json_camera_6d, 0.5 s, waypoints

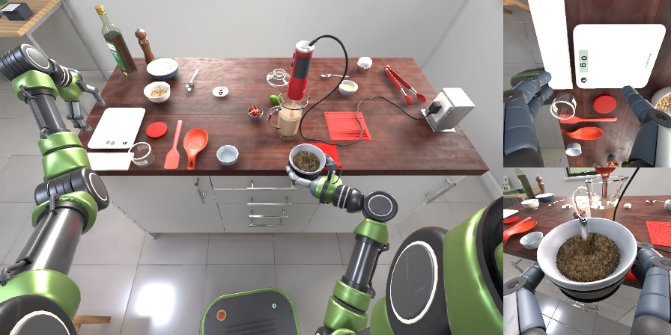R 168 -10 715, -33 -58 75, 94 -29 19, 98, tips 0 -57 145, 12 59 146, -12 58 146. L -530 -177 772, 0 55 83, 9 -83 55, 101, tips 0 60 145, 12 -58 146, -12 -58 147. Base. Head -9 56. Camera 697, 0 -56 -83
{"right": {"position": [0.168, -0.010, 0.715], "rotation": [-0.108, -0.764, -0.636, 0.937, -0.291, 0.191], "gripper": 0.098, "thumb": [0.000, -0.057, 0.145], "index": [0.012, 0.059, 0.146], "middle": [-0.012, 0.058, 0.146]}, "left": {"position": [-0.530, -0.177, 0.772], "rotation": [-0.996, -0.079, 0.050, 0.093, -0.829, 0.551], "gripper": 0.101, "thumb": [0.000, 0.060, 0.145], "index": [0.012, -0.058, 0.146], "middle": [-0.012, -0.058, 0.147]}, "base": [0.000, 0.000, 0.000], "head": [-0.149, 0.979]}

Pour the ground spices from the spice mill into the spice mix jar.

{"right": {"position": [0.168, -0.010, 0.716], "rotation": [-0.108, -0.765, -0.635, 0.937, -0.291, 0.192], "gripper": 0.083, "thumb": [0.000, -0.027, 0.145], "index": [0.012, 0.034, 0.147], "middle": [-0.012, 0.034, 0.147]}, "left": {"position": [-0.530, -0.177, 0.773], "rotation": [-0.996, -0.079, 0.050, 0.093, -0.828, 0.553], "gripper": 0.101, "thumb": [0.000, 0.060, 0.145], "index": [0.012, -0.059, 0.146], "middle": [-0.012, -0.059, 0.146]}, "base": [0.000, 0.000, 0.000], "head": [-0.149, 0.979]}
